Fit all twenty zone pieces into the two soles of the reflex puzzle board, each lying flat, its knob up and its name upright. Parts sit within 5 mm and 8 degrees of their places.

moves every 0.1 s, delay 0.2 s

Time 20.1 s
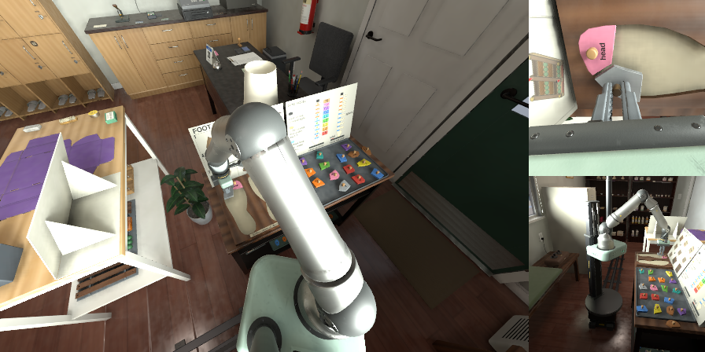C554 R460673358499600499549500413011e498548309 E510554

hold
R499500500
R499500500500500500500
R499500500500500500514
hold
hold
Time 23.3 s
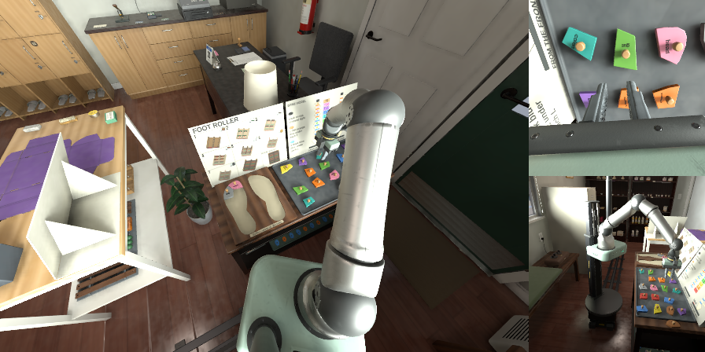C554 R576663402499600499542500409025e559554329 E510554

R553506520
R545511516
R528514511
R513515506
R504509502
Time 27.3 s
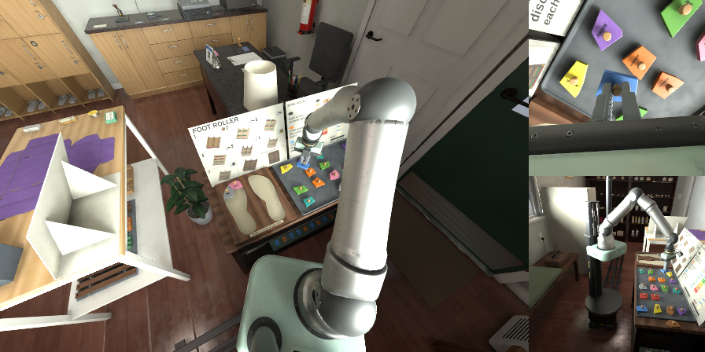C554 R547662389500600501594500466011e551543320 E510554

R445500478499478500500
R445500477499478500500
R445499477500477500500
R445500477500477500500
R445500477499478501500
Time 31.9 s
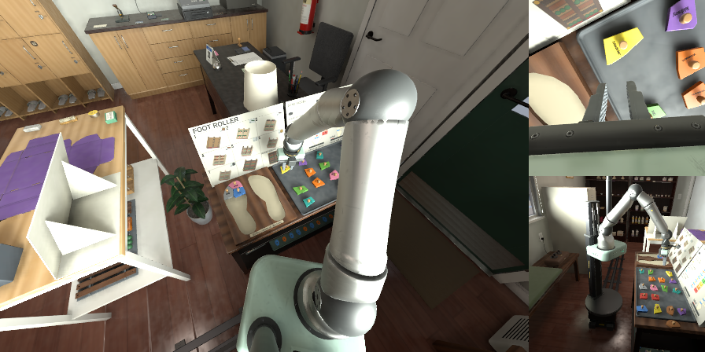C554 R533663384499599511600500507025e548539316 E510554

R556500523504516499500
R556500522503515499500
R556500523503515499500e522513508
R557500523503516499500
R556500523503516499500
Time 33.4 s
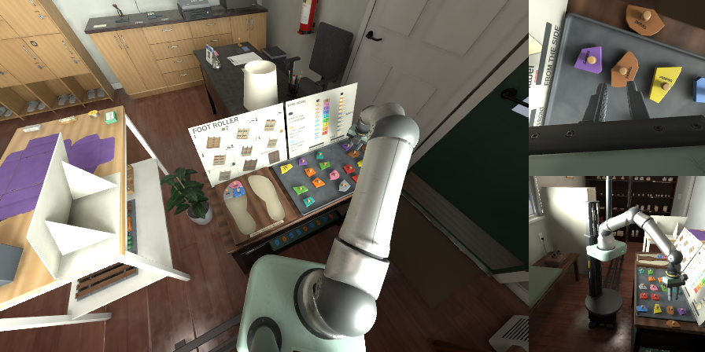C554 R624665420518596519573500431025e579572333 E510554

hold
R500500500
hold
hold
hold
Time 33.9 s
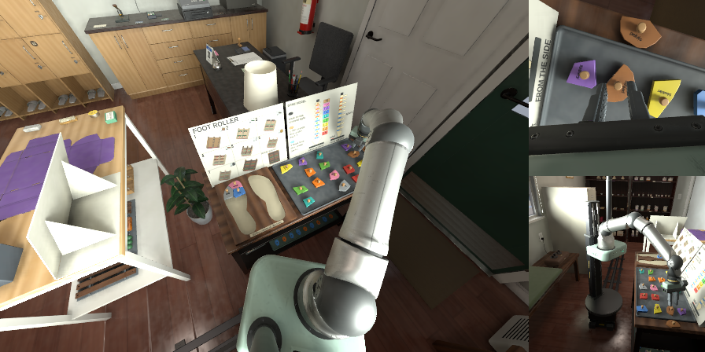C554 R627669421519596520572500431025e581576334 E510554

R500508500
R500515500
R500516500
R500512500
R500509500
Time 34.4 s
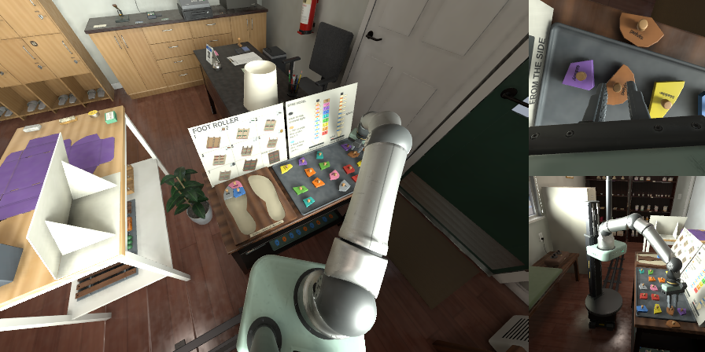C554 R627673421519596520572500431025e581578335 E510554

R500506500500500500475
hold
hold
hold
R500499500
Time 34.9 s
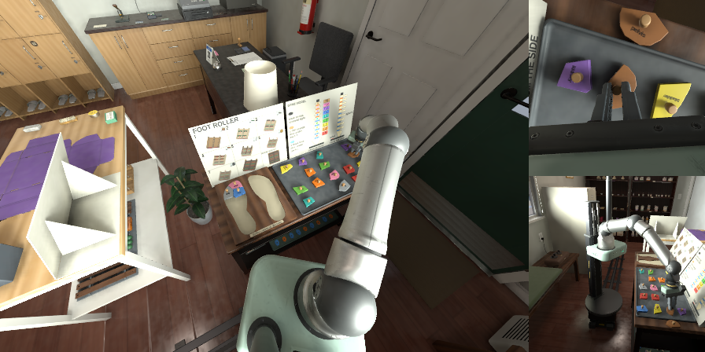C554 R627676421520596520572500431011e581580336 E510554

R500493500
R499484499
R495472496
R488465492
R473471481
R460484470500499501500
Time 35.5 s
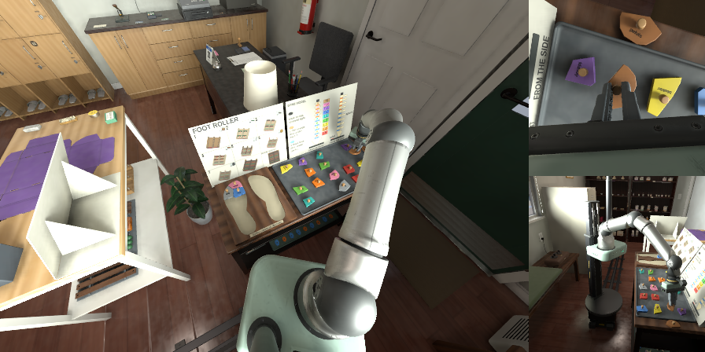C554 R626667420520596520572500431011e580575334 E510554

R453493464
R452498464
R452500464
R452500464499499500500
R452500464
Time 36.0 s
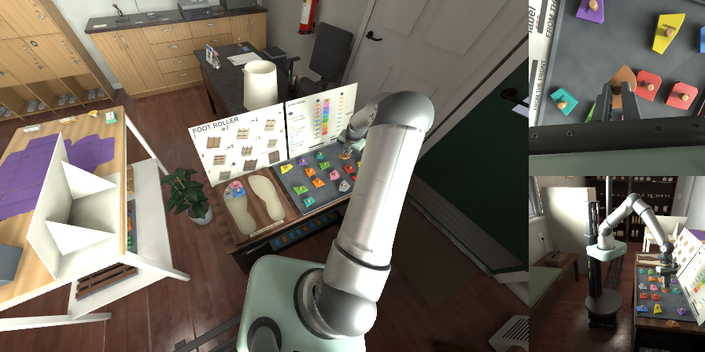C554 R602661403519596521573501431011e567551324 E510554

R452500464
R452500464
R452500464499499500500
R452501464
R452501464
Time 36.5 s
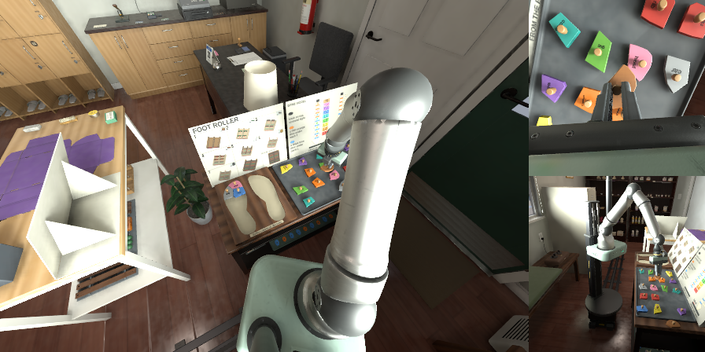C554 R576661383519596521573500432011e550538314 E510554

R451500464500499500500
R452500465
R452500465
R452500464e474492475
R452500464499499500500e475493474
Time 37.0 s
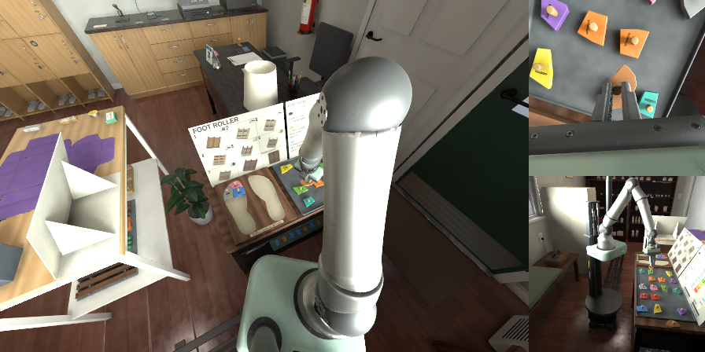C554 R549661363519596521574501433011e532530302 E510554

R452500464e474494474
R451500464
R452501464500499500500
R452501464
R452500464
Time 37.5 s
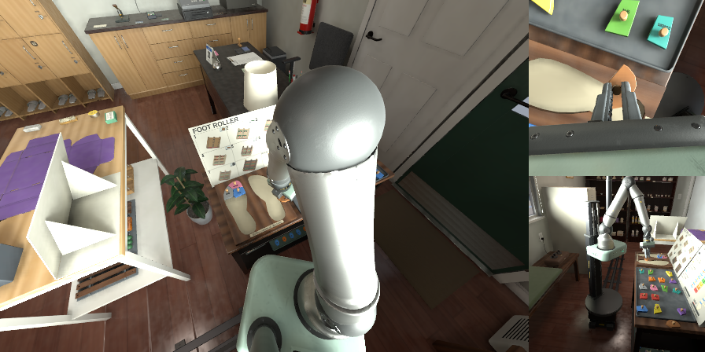C554 R522661343518596521575500434011e516526288 E510554

R452500464
R453501465
R456502468499499500500
R462504472
R475506481
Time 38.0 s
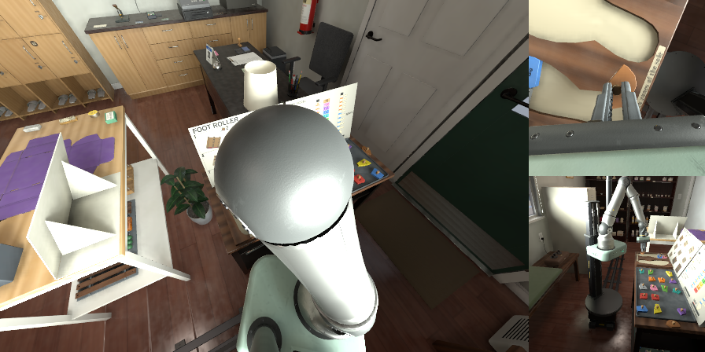C554 R495661324519596521576500435011e505526273 E510554

R486508490500500501500
R494506496
hold
hold
hold
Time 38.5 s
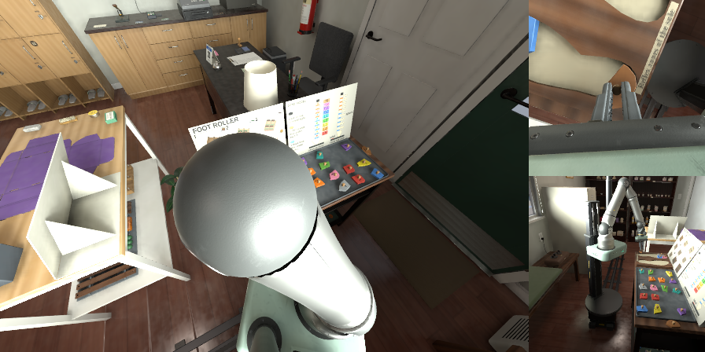C554 R485664316518596521576500435011e499528268 E510554

R501506501
R501512501500501500500
R500515500
R500514500500501500500
R501511500
R500509500
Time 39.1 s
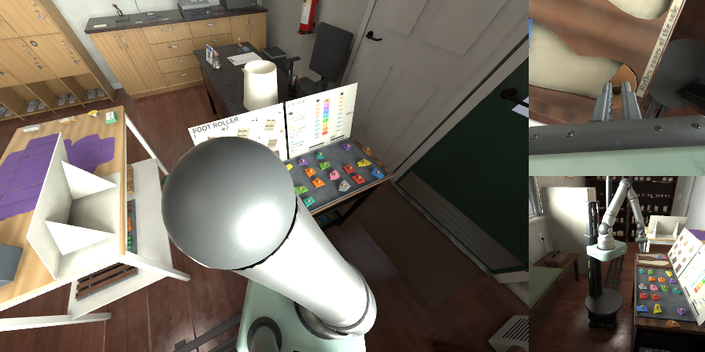C554 R485668317518596521575500434011e495531270 E510554

R501508497
R503507495
hold
hold
hold
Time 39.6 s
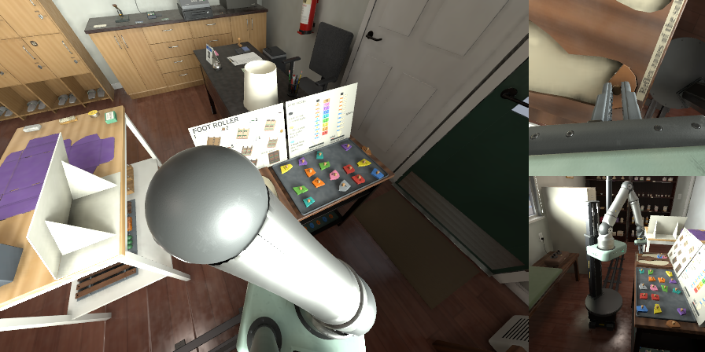C554 R486674315518596521575500434011e490534271 E510554

R501500500500500499514
hold
hold
hold
R500499500
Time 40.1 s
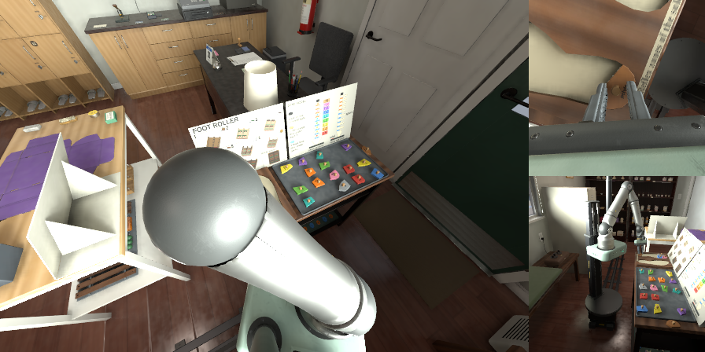C554 R486674315519596521575500434025e490534271 E510554

R500492500
R501483503
R508477515500499501500
R516476529498497502500
R523484542497495502500
R528494550496494503500
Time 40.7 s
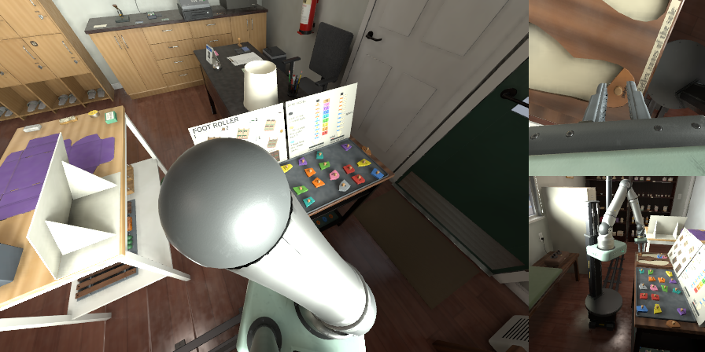C554 R488667318518596521576500435025e496530270 E510554

R529499553495493503500
R530499553495493503500
R530500553495493504500
R531500555495493504500
R532500556495492503500
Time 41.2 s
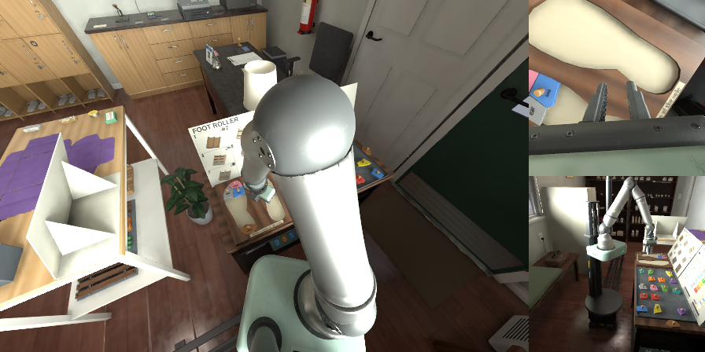C554 R503663344511598515583499444025e513529291 E510554

R532500556495492503500
R532500556495493503500
R531501555495493503500
R528505551496494502500
R526510545497495501500
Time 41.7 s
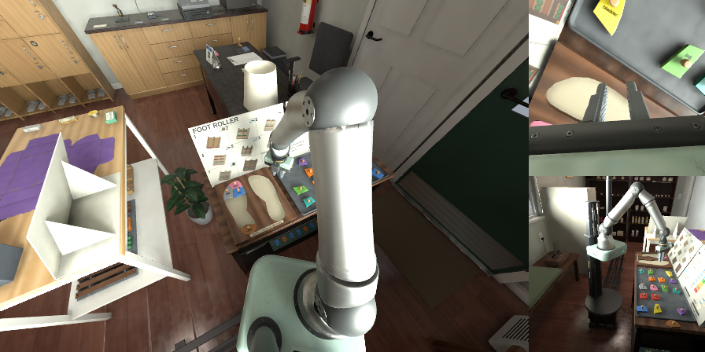C554 R520663375503600505590500456025e530537313 E510554

R517514530499497501500
R509515515
R502510505
R500504501500500500500
R500501500
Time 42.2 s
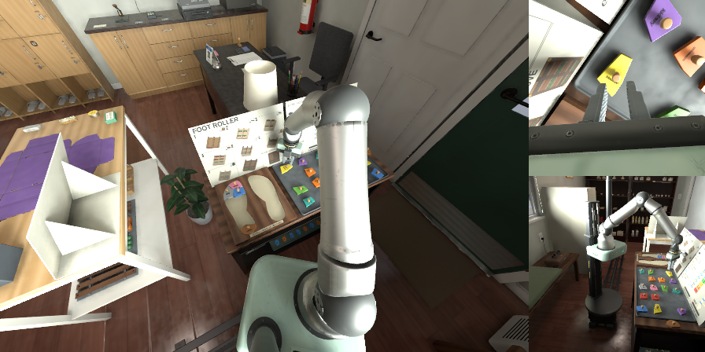C554 R532668395500600500593500463025e539550327 E510554

R500500500
hold
R500506500
R500514500
R500516500
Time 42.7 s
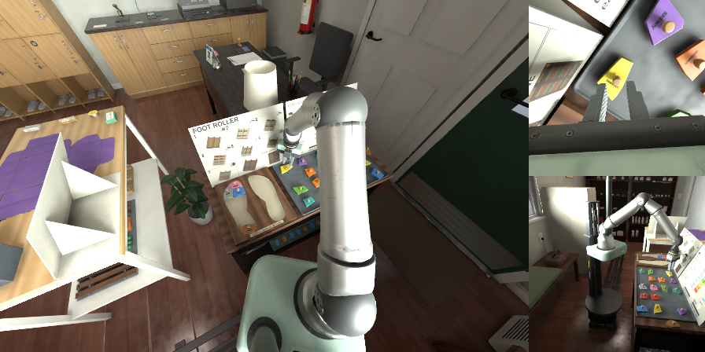C554 R532670396500600500593500463025e539551328 E510554

R500514500
R500510500
R500506500500500500475
R500503500
hold
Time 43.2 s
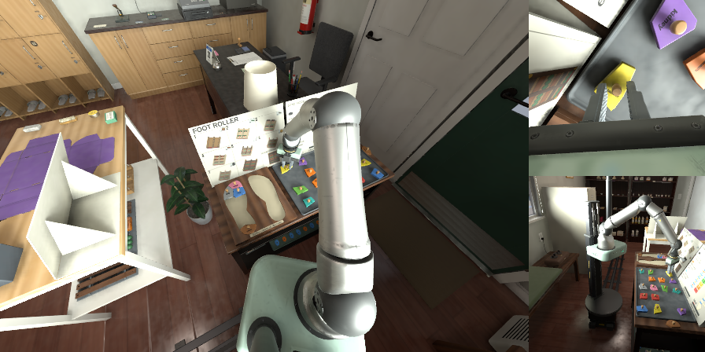C554 R532677395500600500593500463024e539555331 E510554

hold
R500500500
R500495500
R500486500
R497474496500498500500
R493465489500494500500
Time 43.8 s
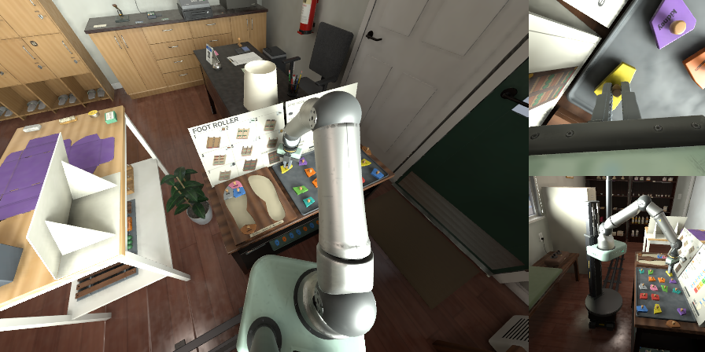C554 R532675395500600500593500463011e539555331 E510554

R483469475500485500500
R473481460500474500500
R467492452500468499500
R466497450499466499500e497481478
R466500450499466500500
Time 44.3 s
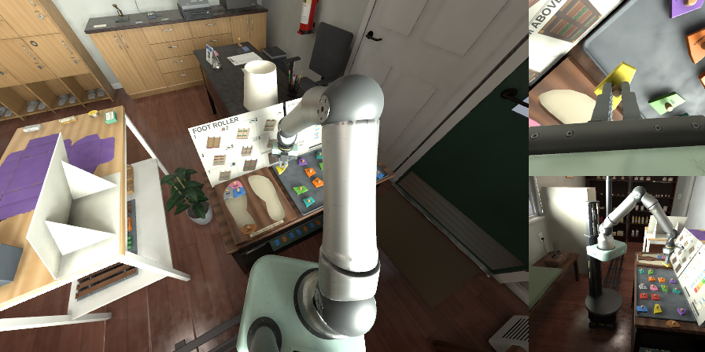C554 R523662382500600501600500493011e538542319 E510554

R467500451499466500500
R465500450500466500500
R465500450500466500500
R466500450499466500500
R466501450499467500500
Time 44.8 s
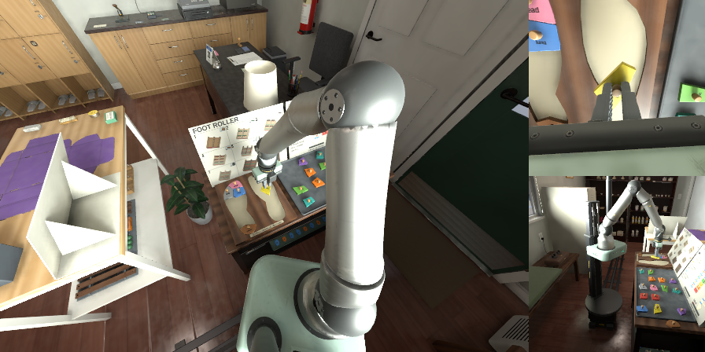C554 R503662354500600501583499555011e534533307 E510554

R469502454500472500500
R472503459500479500500
R480505471499488500500
R489507484499495500500
R495506493
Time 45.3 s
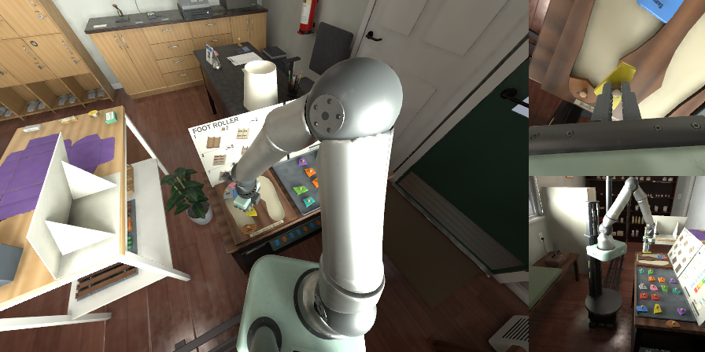C554 R486663330500600501545499590011e527529299 E510554

hold
hold
hold
R501507501500500501500
R501514501
R501516501
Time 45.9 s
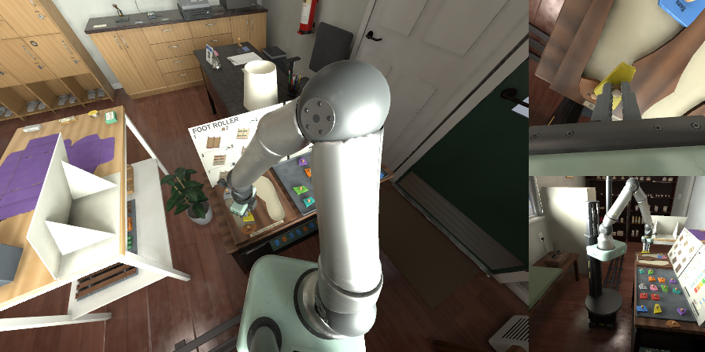C554 R484665327500600500542500591011e525530300 E510554

R501514501
R500511500
R500509500500501501500
R502508499
R503507498
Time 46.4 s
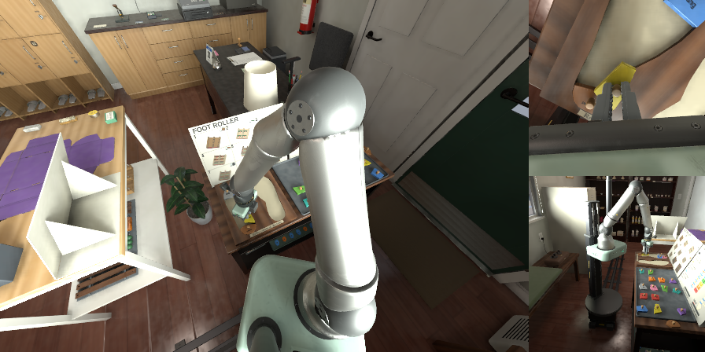C554 R485672327499600500542500591011e521533304 E510554

R502504499
R501501500
hold
hold
R501501500500500499514
hold
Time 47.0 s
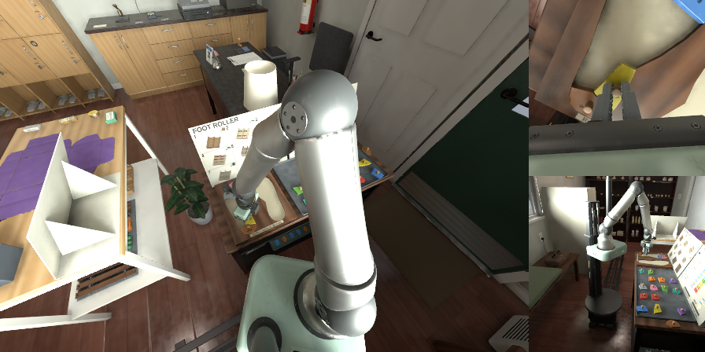C554 R485675327498600500543501590011e520535306 E510554

hold
hold
R500496500
R500489500
R505481503500501500500
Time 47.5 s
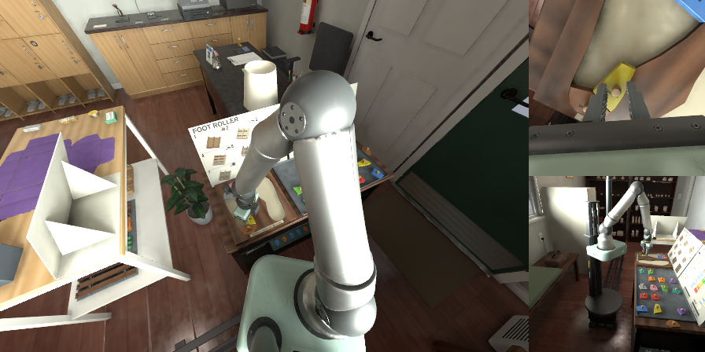C554 R486675327499600500543500590025e520535306 E510554

R515474509
R528476517500502500500
R541486525500503500500
R548494529500503500500
R551498531500503500500
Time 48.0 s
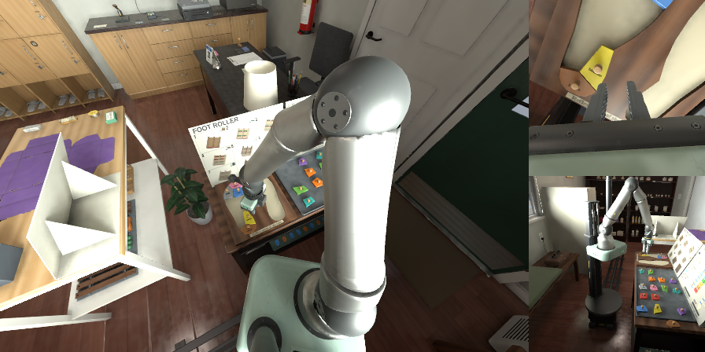C554 R495664332499600500545500589025e530529300 E510554

R551500530500503499500
R551501530500503499500
R550500531500503500500
R550501530500503500500
R547505528500503499500
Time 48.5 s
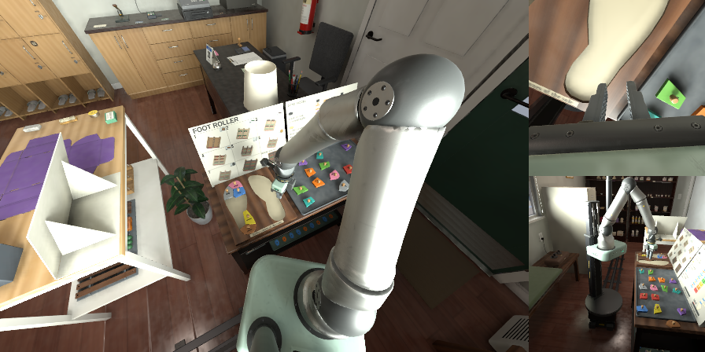C554 R523663349499600500550500586025e546530303 E510554

R542509525
R530512519501501499500
R516514509501501500500
R505512503
R502506501
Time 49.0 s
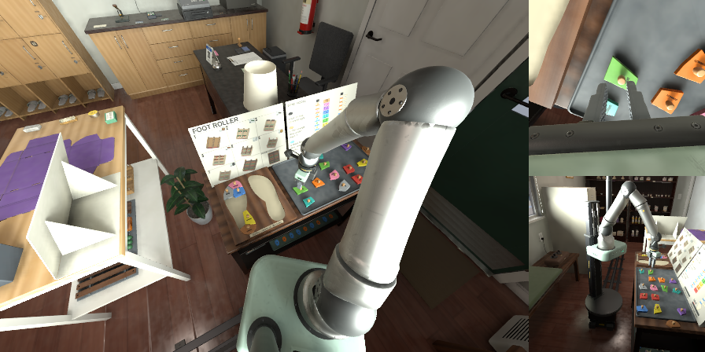C554 R544667362500600500554500584025e558535309 E510554

hold
hold
R500507500
R501514500
R501516501
